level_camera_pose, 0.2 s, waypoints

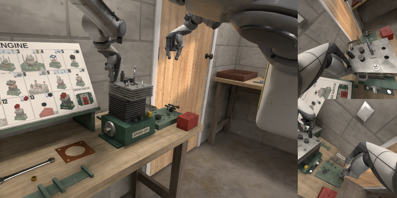R 117 70 929, 0 100 0, -73 0 69, 11, tips 15 31 134, 16 70 135, 7 47 80, -11 44 71. L -139 166 809, 0 100 0, -25 0 -97, 4, tips 16 -36 134, 17 -65 135, 7 -47 80, -11 -43 71. Base. Camera 422, 2 29 96, 100 -6 0
R529518482500600500427500569011t500500500i500500500m500500500r500500500 L465542452500600500475500403004t500500500i500500500m500500500r500500500 B500500500

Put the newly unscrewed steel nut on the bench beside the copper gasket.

Rt500501500i500499500r500500499 L465542452500600500476500403000t501492497i501507498m500500497r500500497
